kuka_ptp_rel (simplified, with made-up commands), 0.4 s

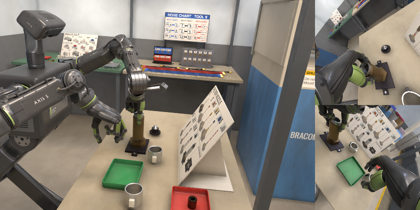R joints 109 75 -83 134 88 -75 39, 375 -231 177, 0 0 -100, 92 39 0, 39, tips 14 19 124, 24 74 125, 6 74 125, -10 40 66, -21 39 60. L joints 121 -2 -118 80 122 -108 172, 429 40 136, 1 0 -100, 25 -97 0, 45, tips 15 -16 124, 23 -76 126, 6 -76 125, -10 -41 66, -21 -39 60. Torso joints 350. Base. Camera 581 -942 572, -7 94 -35, 99 10 6

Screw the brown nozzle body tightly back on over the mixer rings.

R: PTP_REL {A1 -0.07, A2 -0.03, A3 -0.07, A4 0.14, A5 -0.18, A6 0.06, A7 0.16}
R: GRIP(39.7)
L: PTP_REL {A1 4.94, A2 3.82, A3 1.19, A4 15.92, A5 -14.50, A6 9.86, A7 -21.22}
L: GRIP(25.1)
L: SET_thumb({thumb_x 3.2, thumb_y -36.9, thumb_z -12.2})
L: SET_index({index_x -2.0, index_y 19.2, index_z -4.8})
L: SET_middle({middle_x -0.5, middle_y 17.9, middle_z -5.8})
L: SET_ring({ring_x 0.0, ring_y 0.1, ring_z -2.7})
L: SET_little({little_x 0.3, little_y 0.0, little_z -3.1})
SET_torso({t1 1.0})
